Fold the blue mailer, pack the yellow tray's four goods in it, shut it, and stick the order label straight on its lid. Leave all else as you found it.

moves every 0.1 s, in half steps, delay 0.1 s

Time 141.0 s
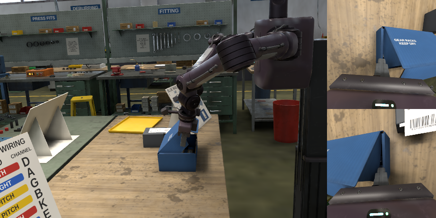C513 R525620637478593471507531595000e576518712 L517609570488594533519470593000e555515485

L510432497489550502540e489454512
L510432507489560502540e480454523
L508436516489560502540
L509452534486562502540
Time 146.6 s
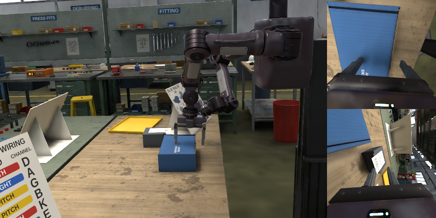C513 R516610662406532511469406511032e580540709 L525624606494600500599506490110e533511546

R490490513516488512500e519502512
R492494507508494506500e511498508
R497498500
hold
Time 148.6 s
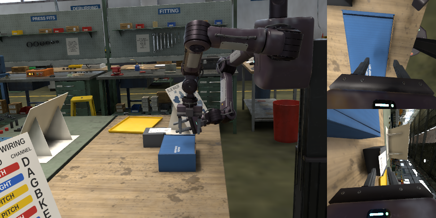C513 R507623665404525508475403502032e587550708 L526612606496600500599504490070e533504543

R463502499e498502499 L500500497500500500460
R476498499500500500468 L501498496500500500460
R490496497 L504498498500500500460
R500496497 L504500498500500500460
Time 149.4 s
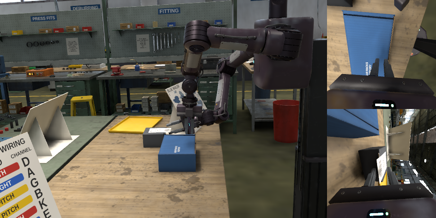C513 R501623666404526508474403502028e587550707 L526612606496600500599504490000e533504543

L502500497
hold
hold
hold
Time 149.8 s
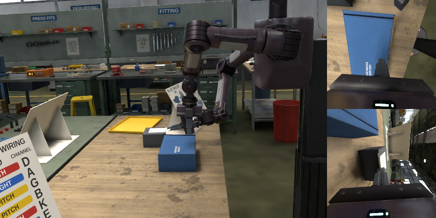C513 R501623666404525508475403502000e587550707 L526612606496600500599504490000e533504543

hold
hold
hold
L501498496
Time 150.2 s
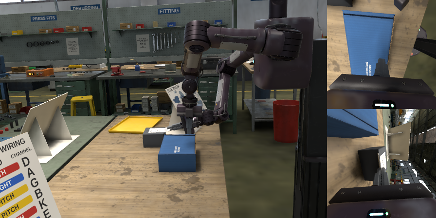C513 R501623666404525508475403502000e587550707 L526612606496600500599504490000e533504543

hold
L501498496
hold
hold
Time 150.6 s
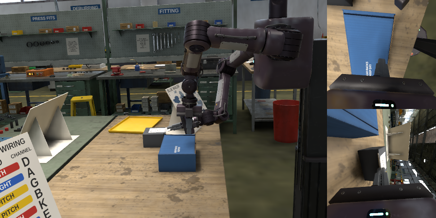C513 R501623666404525508475403502000e587550707 L525612606496600500599504490000e533504542

R505450496 L467494507
R508402489 L431488518500500497500e503494530
R529408459 L420484523
R547438428e506516495 L425484523500498500500
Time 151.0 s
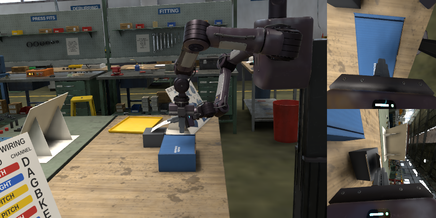C513 R503608662404526508474403502000e589544712 L513610610498600500599502490000e534503547

R560470405e514564471 L439488514
R564490395e526594452 L456490509
R565498394e537604438 L478494503
R561498396e553604427
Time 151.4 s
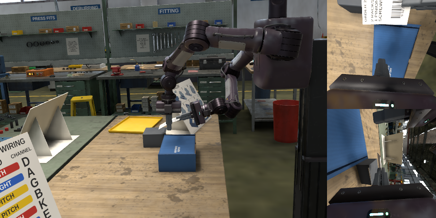C513 R516604641404526508474404502000e595562703 L502608613498600500600502491000e534504553

R546502392e559600412 L504498498500500500500
R528508390e553586400
R508510410e539562409
R494508435e523538432
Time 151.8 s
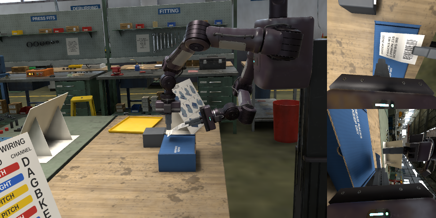C513 R522606618404526508474403502000e606581682 L503608613498600500600502491000e534504553

R491506458500500500500e512522454
R495504474e507512470
R498502486e504506485
R504500495 L503498500
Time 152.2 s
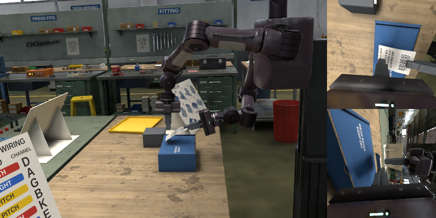C513 R520607612404526509474403502000e609584675 L502608613498600500600502491000e534504553

hold
hold
hold
R505514496e512502494 L504520498
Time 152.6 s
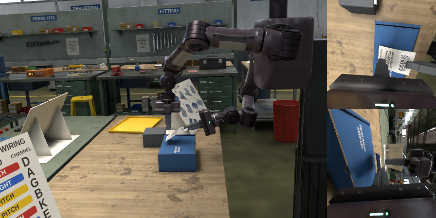C513 R520607612404526508474403502000e609584675 L502608613498600500600502491000e534504554

R511530496e528506489 L510542497
R512536497499500502500e535508487 L511550498
R514536498e535508487 L510546497
R514536498e534506485 L508534499
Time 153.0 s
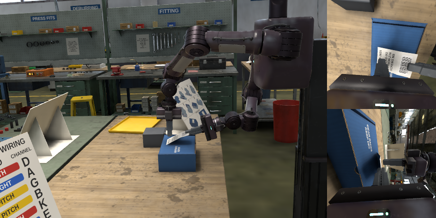C513 R522615611404525508475403503000e616586672 L504618613498600500600502491000e534510555

R511534498e529504484 L506524499
R508520499e517502490 L504516498
R504504498500500500513 L504514498
R501496498 L501510498
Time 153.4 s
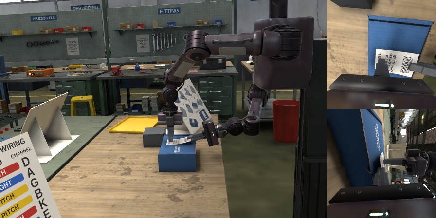C513 R524620611404525508475403503000e621586670 L505623613498600500600502491000e534513556

R501492498 L501508498
R503494500 L501508498
hold
hold
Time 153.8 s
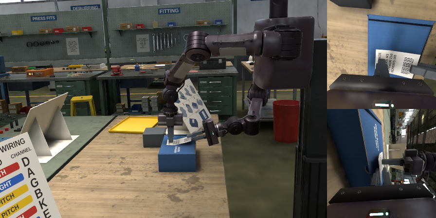C513 R524619611404525508475403503013e621586670 L505623613498600500600502491000e534513556

hold
hold
hold
hold
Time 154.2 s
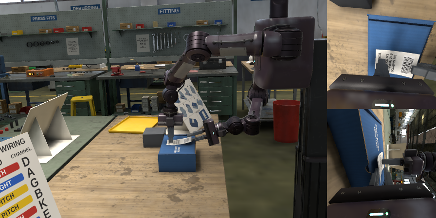C513 R524619611404525508475403503013e621586670 L505623613498600500600502491000e534513556

hold
R499500502
hold
hold
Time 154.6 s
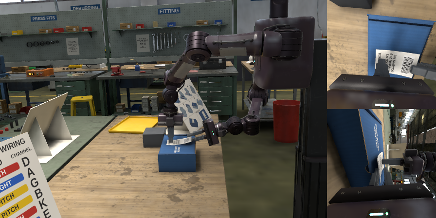C513 R524619611404525508475403503013e621586670 L505623613498600500600502491000e534513556

hold
R524492498e524500498
R548484496e551500496
R566474495e574496491 L501500498
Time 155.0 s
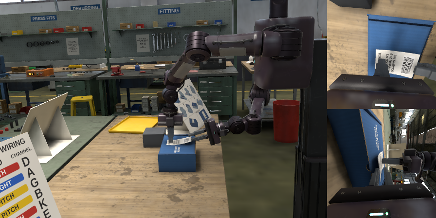C513 R529617611404526508474403503013e626586670 L505623613498600500600502491000e534513556

R575466494500500500540e588488489 L504492498
R579460495500500500540e588480489 L516486499
R578460493502500501540e578476493 L530486497
R565468494500502503540e560478493 L542492494
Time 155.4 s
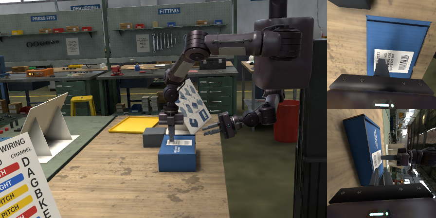C513 R545609610404526508474404502026e646582669 L508621613498600500600502491000e534512554

R546478495499502502540e547482491 L545500494
R522488497500500500540e526490495 L528508496
R507496498502500501540 L508512499501500498500
R500500500500500500540 L501514498
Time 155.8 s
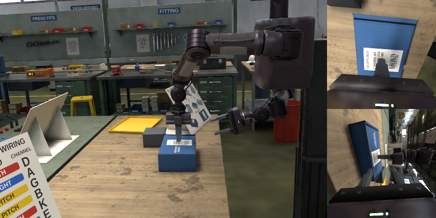C513 R552606609404526509474403503067e653579667 L514623612498600500600502491000e534512552

R500500500500500500540 L501512498
R501498498500500500529 L503508500
L503506500
R501500498 L503500500
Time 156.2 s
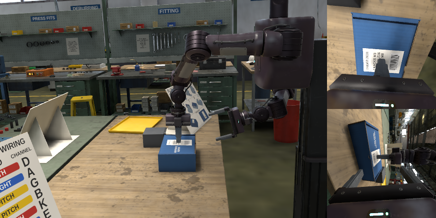C513 R552606609404526509474403503110e652579667 L513623612498600500600502491000e534513553

L504492498
L516486499
L530484497
L544492495
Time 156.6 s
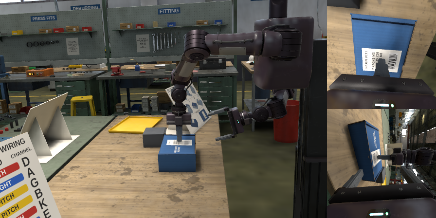C513 R551606609404526509474403503110e653579667 L516621612498600500600502491000e533511551

L546500495
L528508496
R500500500 L508512499
L501514498
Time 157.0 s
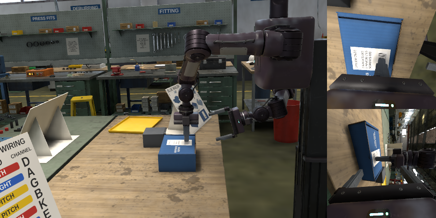C513 R552606609404526509474403503110e653579667 L523623611498600500600502491000e533512550

L501512498
L501508498
hold
hold
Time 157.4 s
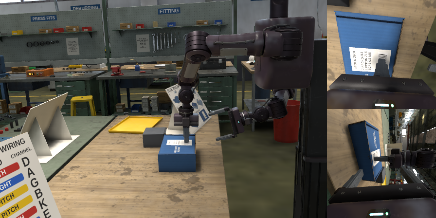C513 R552606609404526509474403503110e652579667 L522624611498600500600502491000e533513550

hold
L494452495e500464490
L483398490500500500540e502428477
L466380479500500500540
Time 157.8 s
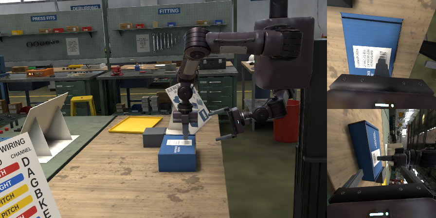C513 R551606609404526509474403503110e652579667 L520613610498600500600502491000e533505547

L456394459500500500540
L457424425500500500540
L471458393500500500540
L499482379500500500540e518478396
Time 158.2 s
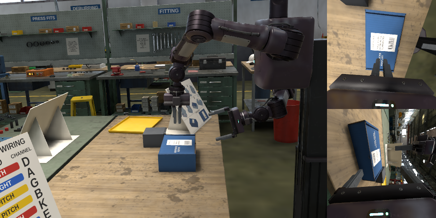C513 R552606609404526508474403503110e653580667 L511596595498600500600502491023e535495531

L527496385500500500540e526482399
L540500420498500499540
L539498459498500499540
L522498487500500500540
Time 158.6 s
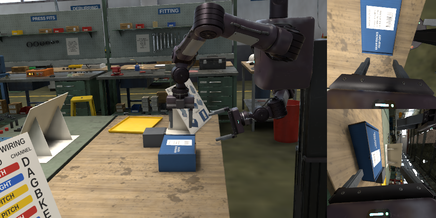C513 R552606608404526509474403503110e653580667 L518596576498600501600502491081e540492514

L507500498499500502529
L502500501
L502498501498500499500
hold
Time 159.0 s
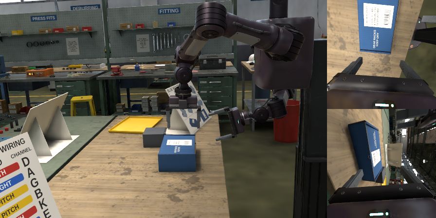C513 R551606609404526509474403503110e652580667 L518596576498600500600502491110e540492514

hold
hold
hold
L502500504
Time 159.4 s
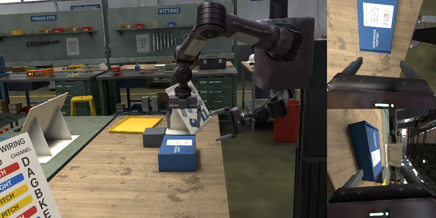C513 R552606609404526509474403503110e653580667 L518596576498600500600502491110e540492514

hold
hold
hold
L503498500
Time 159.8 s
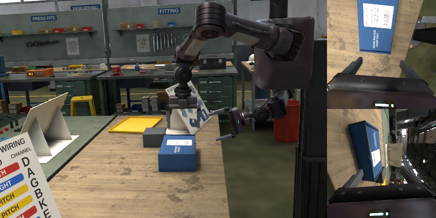C513 R552606609404526509474403503110e652580667 L518596577498600500600502491110e540492514

hold
hold
hold
hold
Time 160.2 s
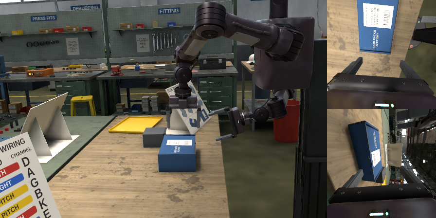C513 R552606609404526509474403503110e652580667 L518596576498600500600502491110e540492514

hold
hold
hold
hold
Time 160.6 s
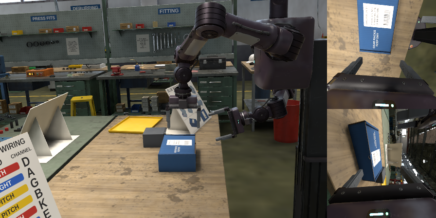C513 R552606609404526509474403503110e652580667 L518596576498600500600502491110e540492514

hold
hold
hold
hold
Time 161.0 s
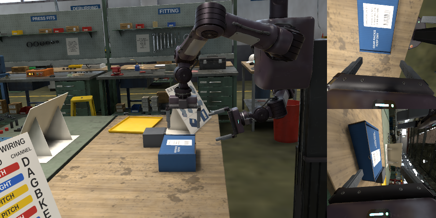C513 R552606609404526509474403503110e652580667 L518596576498600500600502491110e540492514

done
